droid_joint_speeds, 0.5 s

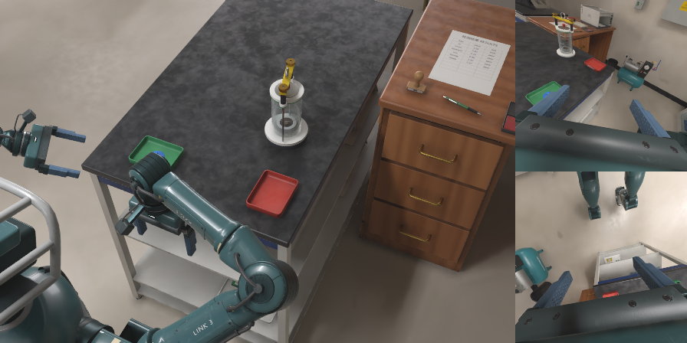R joints 131 42 -94 116 -52 98 -104, 324 -137 356, 0 0 -100, 0 100 0, 110. L joints 78 81 -76 109 -44 41 -54, 489 246 267, 46 -79 -42, -87 -50 -1, 110. Torso joints 396. Base. Camera -233 -660 1415, 57 31 -76, 45 -89 -3

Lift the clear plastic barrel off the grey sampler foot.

[0.00, 0.00, 0.00, 0.00, 0.00, 0.00, 0.00, 0.00, 0.00, 0.00, 0.00, 0.00, 0.00, 0.00, 0.00, 0.00, 0.000, 0.035, -0.169, 0.195]
